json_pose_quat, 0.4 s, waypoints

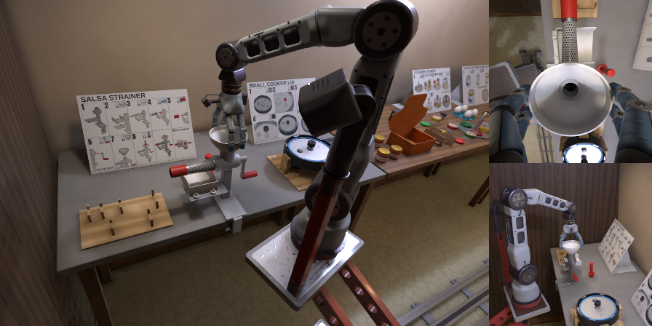R 623 100 273, 0 0 -100, 97 -25 0, 115, tips 19 -66 147, 18 65 147, -18 67 147, -18 -67 147. Base. Camera 13 639 734, 57 -59 -57, -67 -74 10
{"arm": {"position": [0.623, 0.100, 0.273], "rotation": [0.002, -0.792, -0.611, 0.001], "gripper": 0.115, "thumb": [0.019, -0.066, 0.147], "index": [0.018, 0.065, 0.147], "middle": [-0.018, 0.067, 0.147], "ring": [-0.018, -0.067, 0.147]}, "base": [0.000, 0.000, 0.000]}

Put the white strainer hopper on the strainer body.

{"arm": {"position": [0.623, 0.100, 0.283], "rotation": [0.003, -0.794, -0.608, 0.001], "gripper": 0.126, "thumb": [0.019, -0.074, 0.146], "index": [0.018, 0.073, 0.147], "middle": [-0.018, 0.073, 0.147], "ring": [-0.018, -0.074, 0.147]}}
